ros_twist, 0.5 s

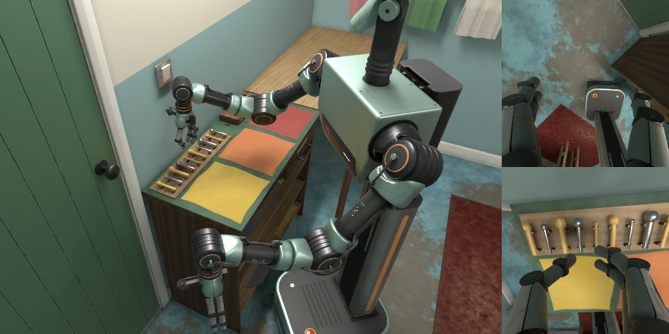R 535 -427 941, 3 0 -100, -67 -75 -2, 26, tips 0 -22 146, 12 21 147, -12 21 147. L 545 237 894, 0 0 -100, 0 -100 0, 126, tips 0 75 145, 12 -74 147, -12 -74 147. Base. Camera 580 764 1828, -19 -73 -66, -97 24 1

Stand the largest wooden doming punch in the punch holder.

right_twist: {linear: {x: 0.058, y: 0.061, z: -0.085}, angular: {x: 0.01, y: 0.07, z: 0.02}}
right_gripper: {position: 0.027}
right_thumb: {thumb_x: 0.000, thumb_y: 0.000, thumb_z: 0.000}
right_index: {index_x: 0.000, index_y: 0.000, index_z: 0.000}
right_middle: {middle_x: 0.000, middle_y: 0.000, middle_z: 0.000}
left_twist: {linear: {x: 0.000, y: 0.001, z: 0.000}, angular: {x: 0.00, y: 0.00, z: 0.00}}
left_gripper: {position: 0.126}
left_thumb: {thumb_x: 0.000, thumb_y: 0.000, thumb_z: 0.000}
left_index: {index_x: 0.000, index_y: 0.000, index_z: 0.000}
left_middle: {middle_x: 0.000, middle_y: 0.000, middle_z: 0.000}
cmd_vel: {linear: {x: 0.000, y: 0.000}, angular: {z: 0.000}}
